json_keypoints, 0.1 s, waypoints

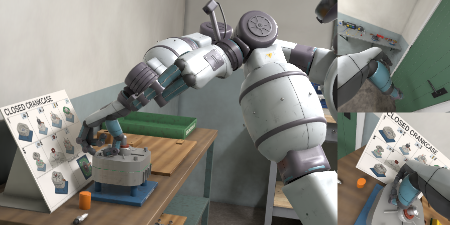R 782 130 979, -1 -1 -100, 100 0 -1, 9, tips 24 37 133, 26 79 135, 9 54 92. L 531 589 1232, 79 4 -61, 8 -100 4, 68, tips 21 2 153, 21 -118 155, 9 -54 93. Base. Camera 272 1553 1380, 21 -96 -17, -97 -23 7
{"right": {"points": [783.1, 132.1, 1099.5, 767.4, 130.4, 979.6, 796.0, 130.4, 979.3], "thumb": [24.3, 37.4, 133.3], "index": [26.3, 78.7, 135.1], "middle": [8.8, 54.1, 92.3]}, "left": {"points": [436.2, 583.5, 1304.5, 535.1, 544.9, 1233.3, 527.7, 632.7, 1230.0], "thumb": [21.2, 2.5, 153.4], "index": [21.1, -118.2, 154.5], "middle": [8.8, -53.9, 92.9]}, "base": [0.0, 0.0, 0.000]}

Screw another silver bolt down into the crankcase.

{"right": {"points": [784.3, 130.8, 1099.5, 771.9, 127.7, 979.5, 795.4, 134.0, 979.4], "thumb": [24.3, 41.4, 133.2], "index": [26.3, 73.7, 135.1], "middle": [9.0, 54.1, 92.3]}, "left": {"points": [437.1, 583.6, 1303.7, 536.0, 545.4, 1232.6, 528.6, 632.3, 1229.2], "thumb": [21.2, 1.5, 153.4], "index": [21.3, -117.3, 155.2], "middle": [8.8, -53.9, 93.0]}, "base": [-0.1, -0.2, 0.000]}
